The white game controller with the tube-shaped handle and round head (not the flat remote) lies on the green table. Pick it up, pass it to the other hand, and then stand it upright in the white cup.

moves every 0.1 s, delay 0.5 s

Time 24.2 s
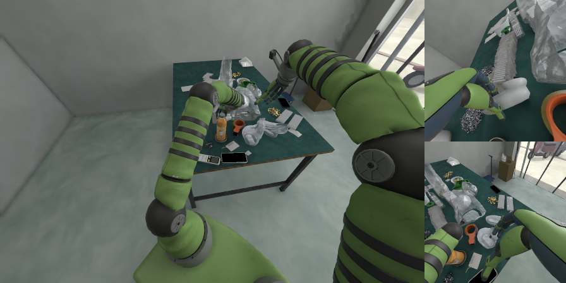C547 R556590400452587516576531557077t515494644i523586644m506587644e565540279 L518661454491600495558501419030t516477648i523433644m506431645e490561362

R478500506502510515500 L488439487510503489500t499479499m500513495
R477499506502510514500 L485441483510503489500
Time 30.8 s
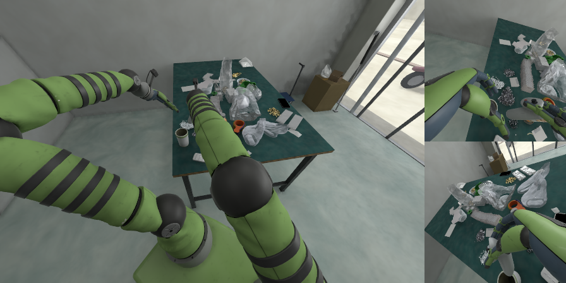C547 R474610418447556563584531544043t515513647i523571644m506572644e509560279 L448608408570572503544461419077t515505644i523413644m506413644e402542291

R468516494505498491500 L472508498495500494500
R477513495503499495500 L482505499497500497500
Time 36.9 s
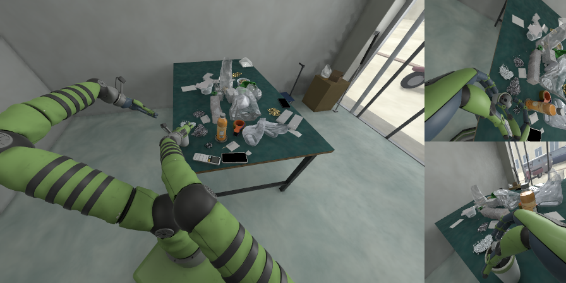C547 R451645413460558571584493553070t515498645i523583644m506583644e492582278 L423615407585552489531436430077t515505644i523413644m506413644e387559298

R510482482e512476490
Re509487498 L501499500
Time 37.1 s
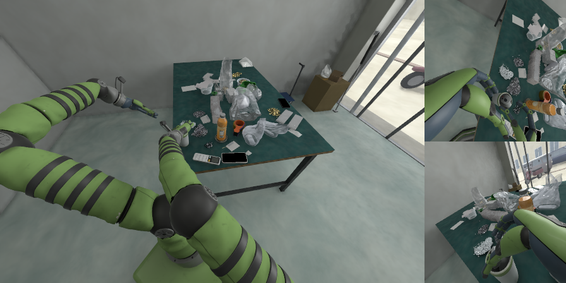C547 R453639409460558571584493553070t515498645i523583644m506583644e492574272 L423615407585552489531436430077t515505644i523413644m506413644e387559298

hold
R501499499
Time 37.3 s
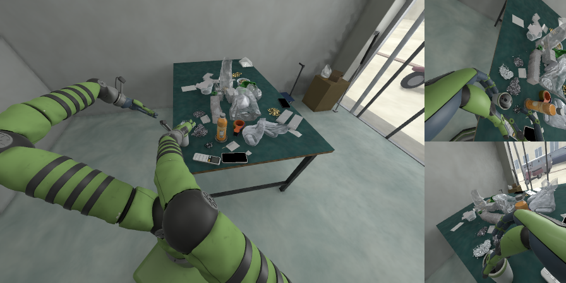C547 R457632401460558571584493553070t515498645i523584644m506583644e492567266 L423615407585552489530436430077t515505644i523413644m506413644e387559298

hold
hold
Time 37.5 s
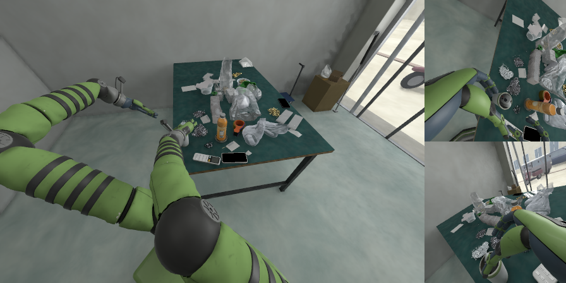C547 R459629398460558571584493553070t515498645i523584644m506583644e494562263 L423615407585552489530436430077t515505644i523413644m506413644e387559299

hold
hold
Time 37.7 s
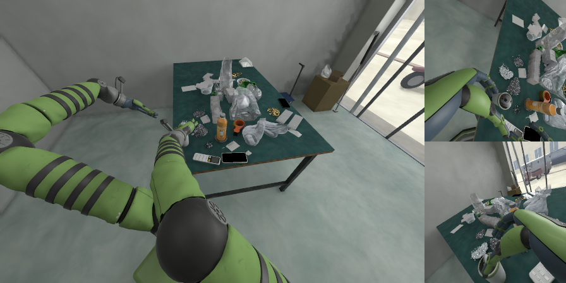C547 R459628397460558571584493553070t515498645i523584644m506583644e495561263 L423615407585552489531436430077t515505644i523413644m506413644e387559299

hold
hold
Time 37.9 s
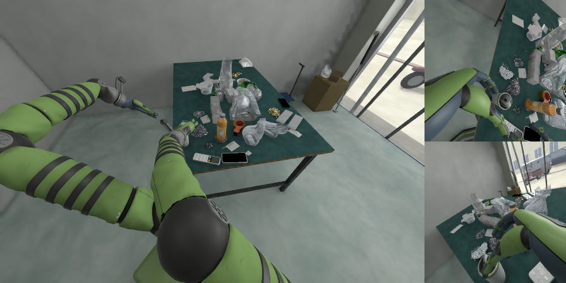C547 R459628397460558571584493553070t515498645i523584644m506583644e495561263 L423615407585552489531436430077t515505644i523413644m506413644e387559299

hold
hold
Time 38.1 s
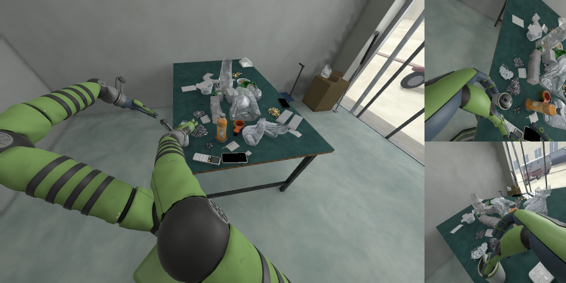C547 R459628397460559571584493553070t515498645i523584644m506583644e495561263 L423615407585552489531436430077t515505644i523413644m506413644e387559299

hold
hold
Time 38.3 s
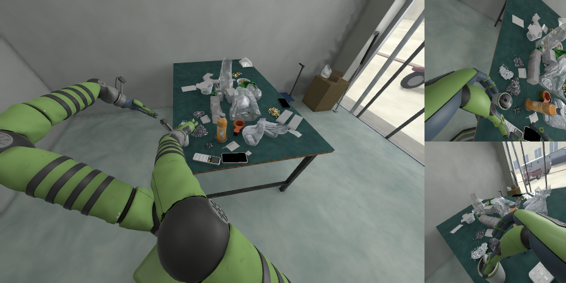C547 R459628397460559571584493553070t515498645i523584644m506583644e495561263 L423615407585552489531436430077t515505644i523413644m506413644e387559299

hold
hold
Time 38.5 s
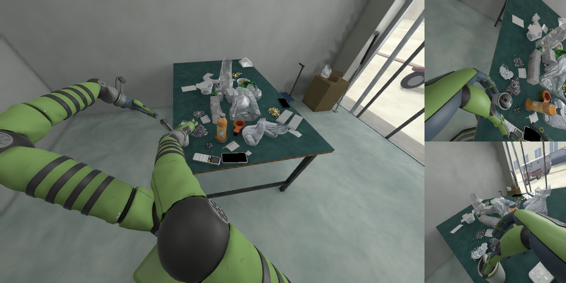C547 R459628397460559571584493553070t515498645i523584644m506583644e495561263 L423615407585552489531436430077t515505644i523413644m506413644e387559299

done
